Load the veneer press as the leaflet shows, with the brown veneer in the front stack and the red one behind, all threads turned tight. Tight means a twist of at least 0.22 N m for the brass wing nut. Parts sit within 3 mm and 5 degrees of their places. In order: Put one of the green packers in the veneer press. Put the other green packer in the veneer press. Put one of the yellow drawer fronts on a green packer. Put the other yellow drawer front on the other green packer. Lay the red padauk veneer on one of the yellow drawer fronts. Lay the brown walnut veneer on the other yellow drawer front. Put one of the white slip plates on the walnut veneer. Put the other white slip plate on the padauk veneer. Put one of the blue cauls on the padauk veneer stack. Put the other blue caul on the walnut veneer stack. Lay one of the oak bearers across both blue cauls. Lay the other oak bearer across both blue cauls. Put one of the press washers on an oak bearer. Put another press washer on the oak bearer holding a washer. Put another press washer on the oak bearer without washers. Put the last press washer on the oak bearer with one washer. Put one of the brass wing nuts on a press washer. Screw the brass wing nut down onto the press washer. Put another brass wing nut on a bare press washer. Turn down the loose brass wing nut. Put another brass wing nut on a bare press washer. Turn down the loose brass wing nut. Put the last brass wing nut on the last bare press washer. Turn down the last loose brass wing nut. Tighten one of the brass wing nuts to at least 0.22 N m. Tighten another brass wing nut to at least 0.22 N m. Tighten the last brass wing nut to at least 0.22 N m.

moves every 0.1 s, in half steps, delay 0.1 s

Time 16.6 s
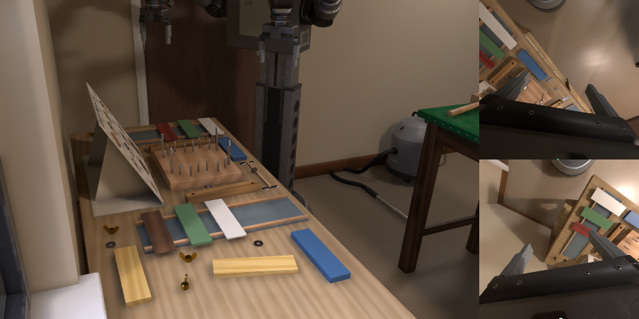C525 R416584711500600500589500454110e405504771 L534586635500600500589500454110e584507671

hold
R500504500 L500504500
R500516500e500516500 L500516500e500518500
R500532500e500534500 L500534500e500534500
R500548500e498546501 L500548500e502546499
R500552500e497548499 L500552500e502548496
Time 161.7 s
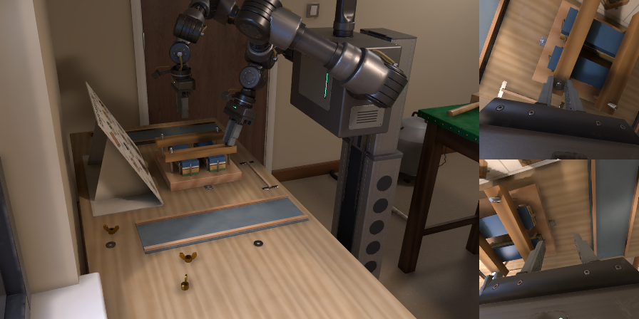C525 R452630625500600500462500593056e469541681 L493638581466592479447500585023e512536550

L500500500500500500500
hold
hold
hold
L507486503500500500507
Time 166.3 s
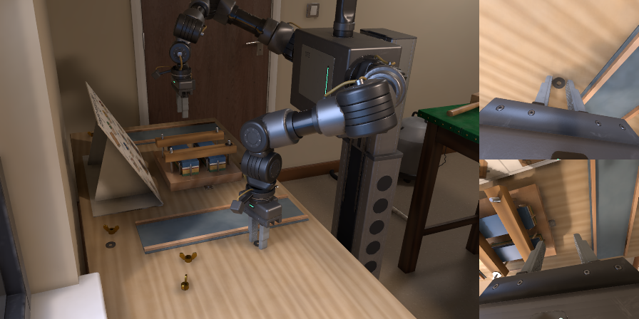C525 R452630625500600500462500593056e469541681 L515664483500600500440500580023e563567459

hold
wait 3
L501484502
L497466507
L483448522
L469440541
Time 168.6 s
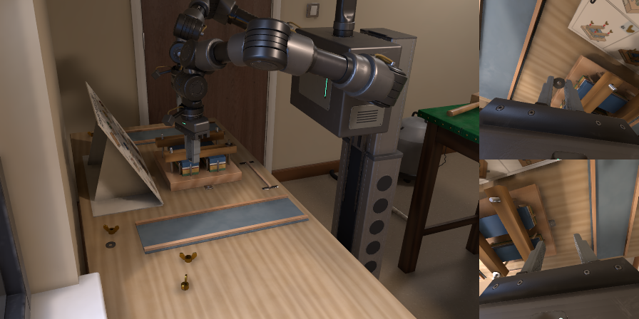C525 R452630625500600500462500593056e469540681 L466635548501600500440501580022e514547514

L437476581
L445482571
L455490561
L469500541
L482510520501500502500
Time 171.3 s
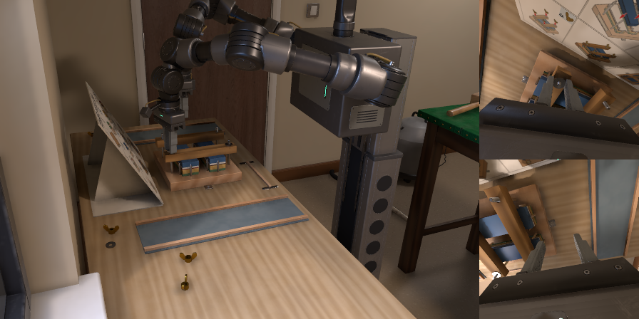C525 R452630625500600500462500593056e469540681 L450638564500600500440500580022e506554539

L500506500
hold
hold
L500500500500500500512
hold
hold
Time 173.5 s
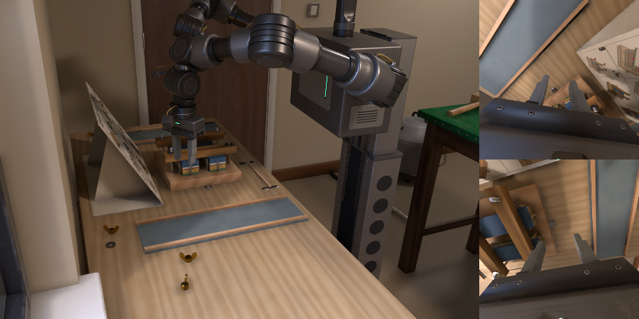C525 R452630625500600500462500593056e469541681 L467631526500600500414500551040e523544499

L546496403500470500500
L543498405500472500500
L543498405499472498500
L544498404499472498500e553498448
L543498403500472500500
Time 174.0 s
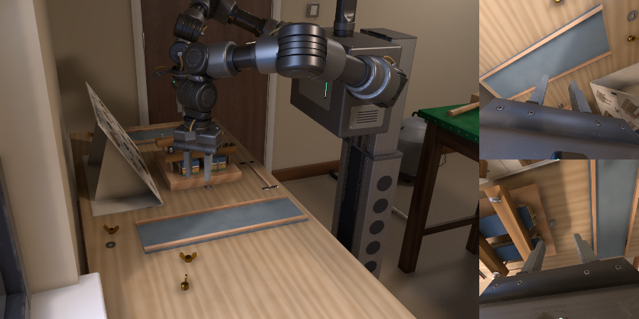C525 R452630625500600500462500593056e469541681 L478630501500600500404500526040e537545482

L544498404500472500500
L543496405500472500500
L544496404499472498500
L543498405499472498500
L539498415498474501500
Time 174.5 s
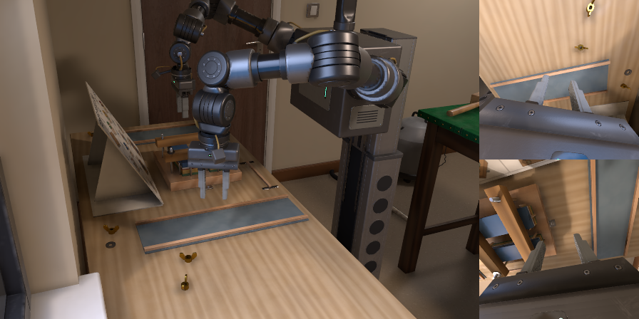C525 R452630625500600500462500593056e469541681 L490630475500600501400500501040e551547470

L535498427498478501500e534502479
L526498446499484498500e521500489
L515498467500490500500e509500495
L505500485
hold
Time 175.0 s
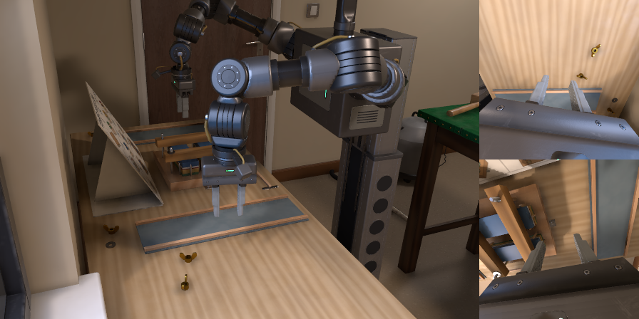C525 R452630625500600500462500593056e469541681 L497630461500600501401500486040e556548467

hold
L501500502
B500500499
B504500490
B510500474
R498502504 L494500501 B517499456
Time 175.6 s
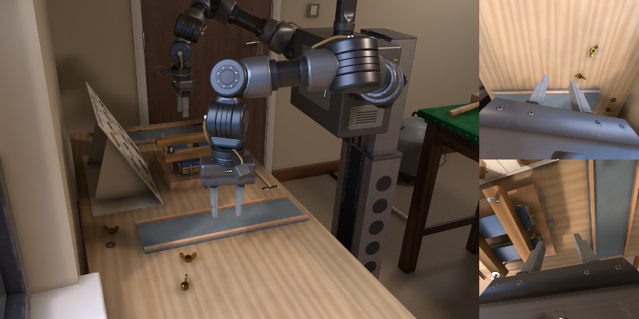C525 R451629628500600500465500594056e469541684 L491629463499600500401499489040e550548467

L490502504499500498500 B522499443
L490500506 B525499437
B525498435
R503498501 L503498501 B522499440
B518499454
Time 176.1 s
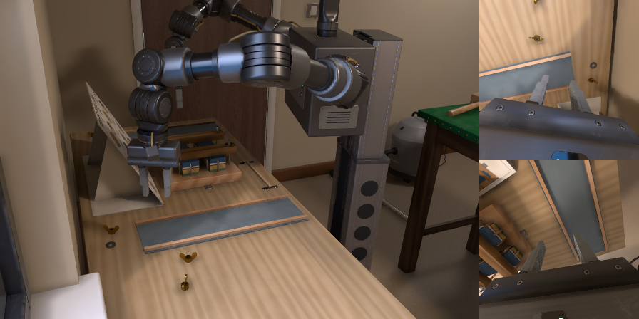C525 R445630657500600500487500599056e476541707 L447630487500600500401500511040e506548478

B512499470
R502498496 L504500495
R501498494 L507500493
hold
hold
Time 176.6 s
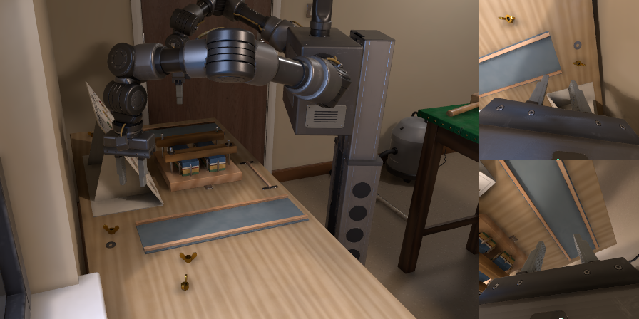C525 R445630663500600500492500600056e478541712 L439630493500600500401500516040e497548482

hold
hold
hold
hold
L501500497
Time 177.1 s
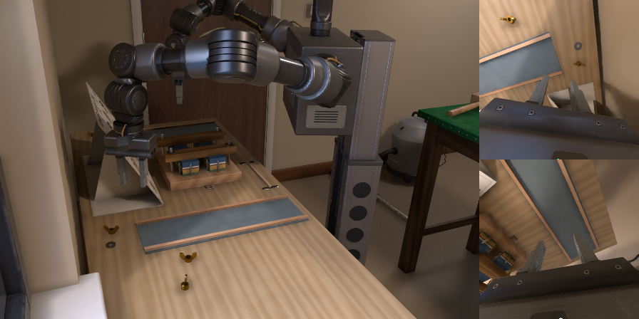C525 R445630663500600500492500600056e477541712 L438630493500600500401500516040e497548482

L494510494
L486522490
L476540477
L467556466
L461568460
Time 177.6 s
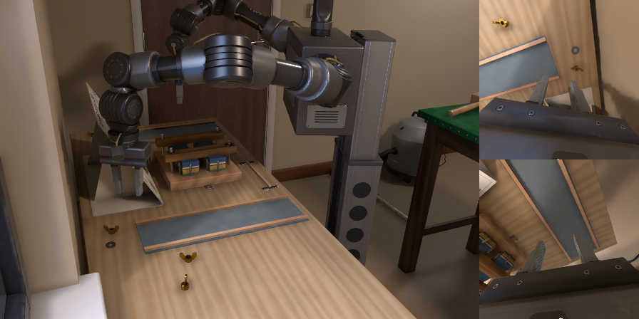C525 R445630663500600500492500600056e478541712 L434637488500600500401500516040e493553484

L459570460
L461562463
L467552469
L476538477
L486524485
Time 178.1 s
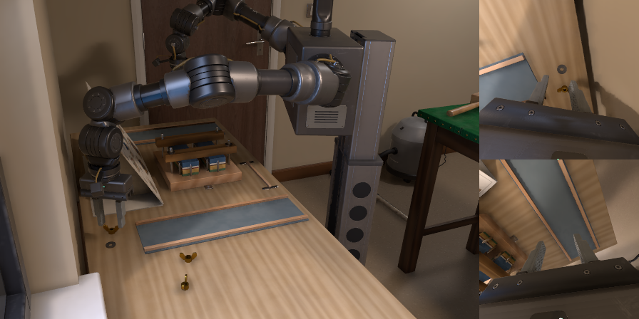C525 R445630663500600500492500600056e478541712 L425653480501600500401501516040e484565491

L491510494
hold
hold
hold
L503512501500498500500
L503528501
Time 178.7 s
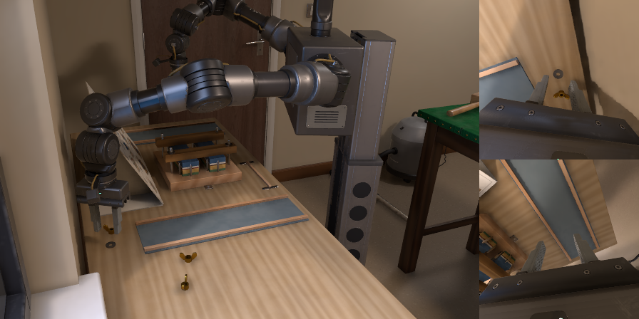C525 R445630663500600500492500600056e478541712 L424654479500600500401500516040e483567492

L503538501500498500500
L502540499501498502500
L502534499
L503524501e502526499
hold
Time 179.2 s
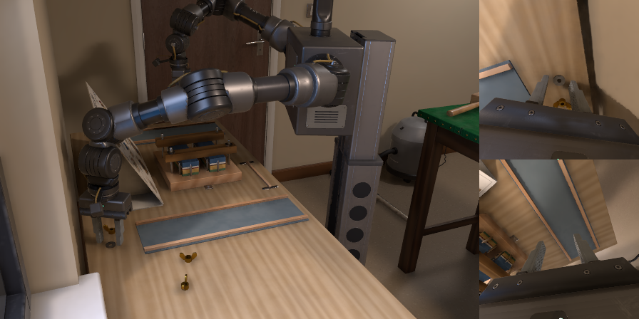C525 R445630663500600500492500600056e477541712 L424663479500600501401500514040e482574491

L500504500
L500500500
hold
hold
L500500500500500500460
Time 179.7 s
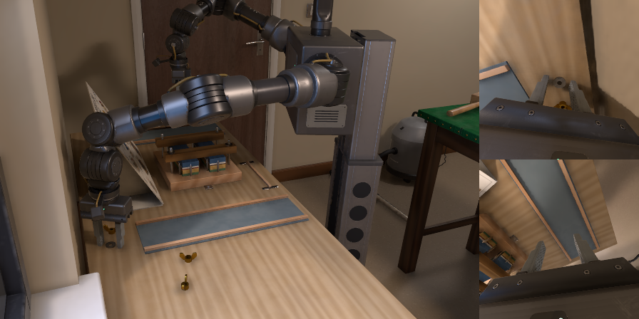C525 R445630663500600500492500600056e477540712 L425664479500600501401500514040e483574491

hold
hold
hold
hold
hold
L501482502
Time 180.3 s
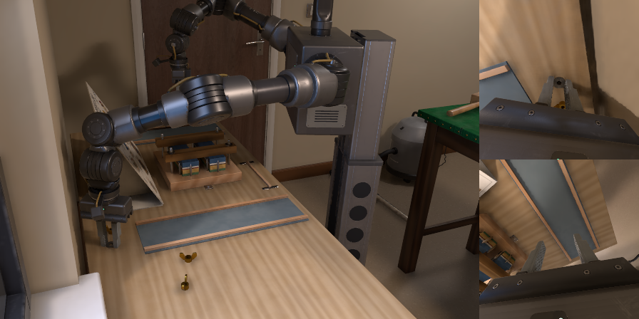C525 R445630663500600500492500600056e477540712 L424664479500600500401500514021e482574491

L503464505
L511438517
L522420531
L537416548
L546422563
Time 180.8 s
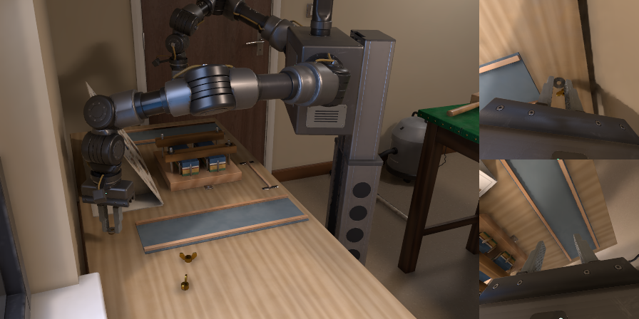C525 R445630663500600500492500600056e477540712 L427650483499600500401499514021e488563485

L549426568e538436479
L550428570e532428492
L553430571e529430498
L551430572e527436502
L551430572e524438509
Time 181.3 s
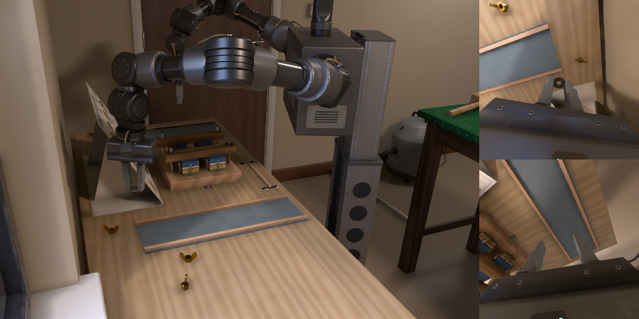C525 R445630663500600500492500600056e478541712 L440631501499600500401499514021e498546482

L550430570e523436514
L550430570e523436519
L551428572e523438521
L551432574e523434530
L551438579e518440533
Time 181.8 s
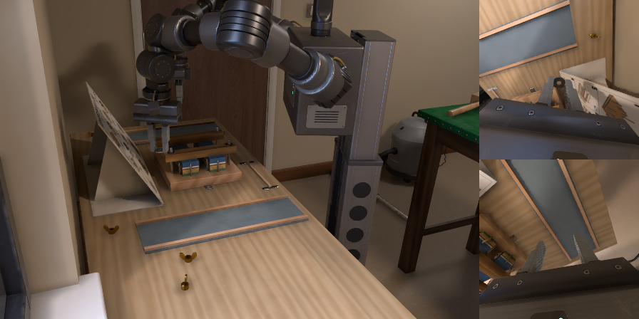C525 R445630663500600500492500600056e477541712 L453613520499600500401499514021e505529486

L548460588e503458536
L541486597e485476540
L535512603e467488546
L529526604e457496552
L526532604e452502560
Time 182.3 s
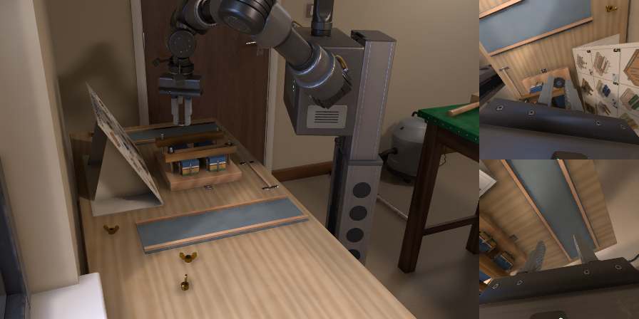C525 R445630663500600500492500600056e477540712 L464608544499600500401499514021e500523497

L529534604e448508565
L530534606e444514570
L529534604
L528536605
L528534605
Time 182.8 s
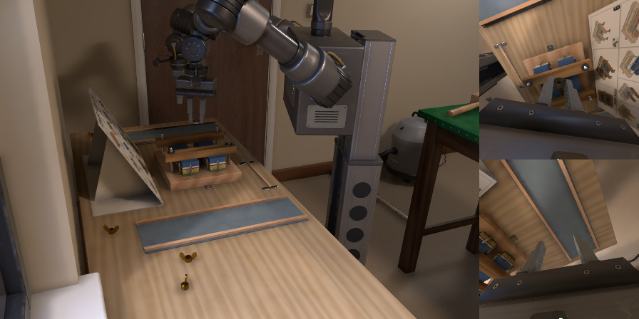C525 R445630663500600500492500600056e477541712 L471616571499600500401499514021e487525517

L529532604
L530532601e470512603
L529532600
L527532601
L525530593
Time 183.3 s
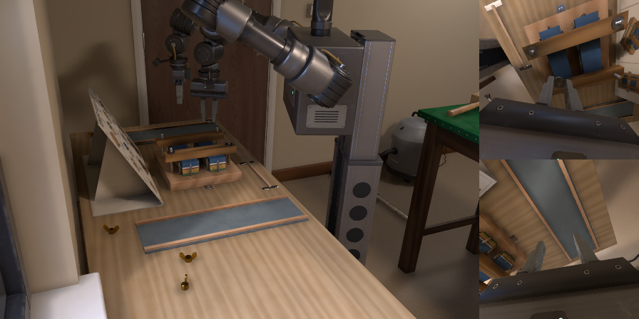C525 R445630663500600500492500600056e477541712 L479625598500600500401500514021e479530544

L521526576
L514524550
L509522525
L503514508
L501504502500500500500
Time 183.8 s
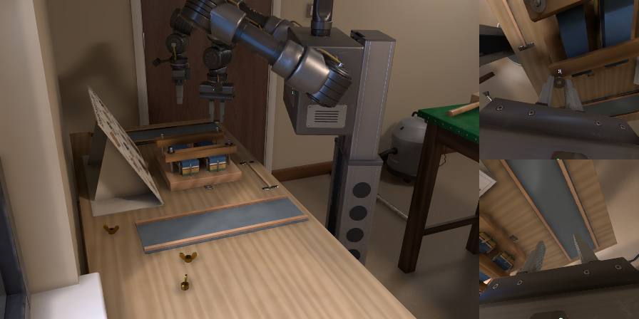C525 R445630664500600500492500600056e477541712 L483632613500600500401500514021e477535557

hold
hold
hold
hold
hold
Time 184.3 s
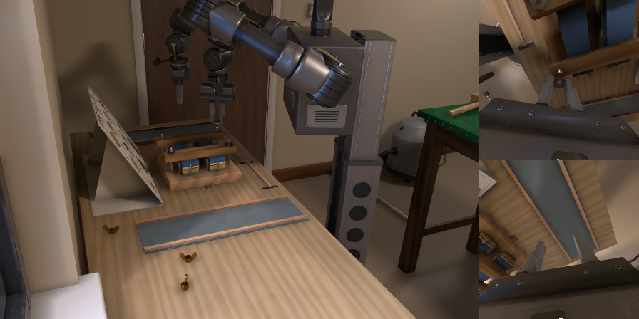C525 R445630663500600500492500600056e477541712 L483632613500600500401500514021e477534557

L501502497
L499506494
L499508491
L499506491
L498506489e501498494
L498508489
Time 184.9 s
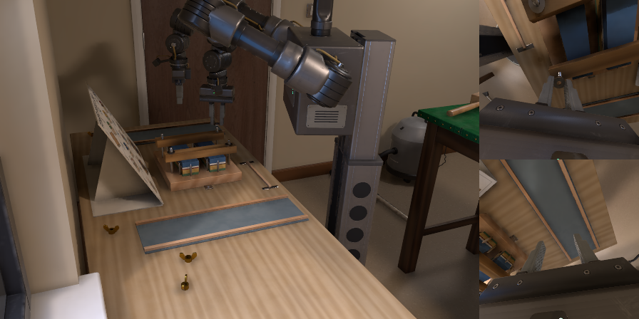C525 R445630663500600500492500600056e478541712 L483634611500600500401500514021e476535556

L499508494
L499510498
L500512500
L500512500
L500510500
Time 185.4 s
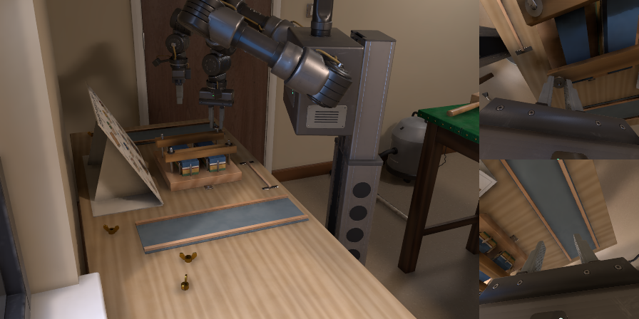C525 R445630663500600500492500600056e478541712 L482636610500600500401500514021e475537556

L500510500
L500512500
L500512500
L500508500
L500506500
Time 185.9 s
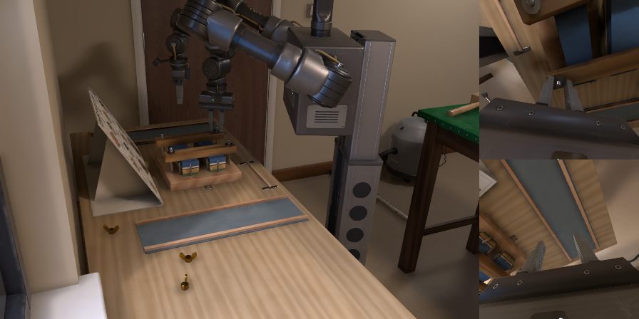C525 R445630663500600500492500600056e478541712 L482639610500600500401500514021e474539557

hold
hold
L500502500499500498513
hold
L500500500
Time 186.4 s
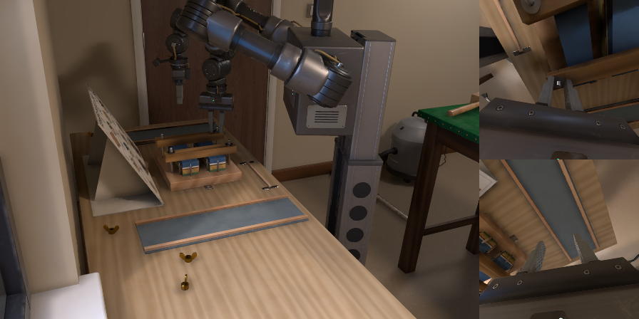C525 R445630663500600500492500600056e478541712 L482639610500600500401500514028e474539557

hold
hold
hold
R500494512500506500484 L502486499
R501492528500514500500 L502472499
R503494557500530500500 L498462497501494502500
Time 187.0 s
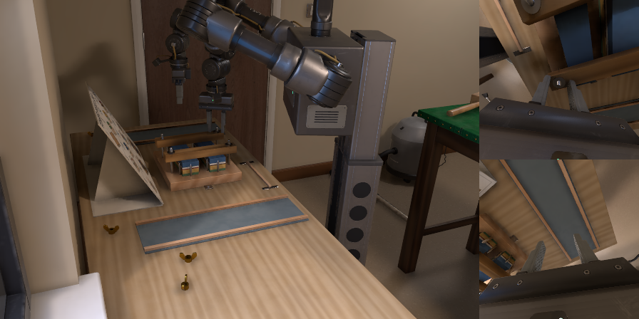C525 R445629665500600500495500600056e479540714 L482638610500600500401500514034e475537556

R505498584500544500500 L493464493500488500500
R504500606500556500500 L478474480500474500500
R504502613500560500500 L466488467500456500500e501494460
R504502613500560500500e549508568 L456494452500440500500e499500449
R504500613502560499500e552494557 L449494444500430500500e497504443
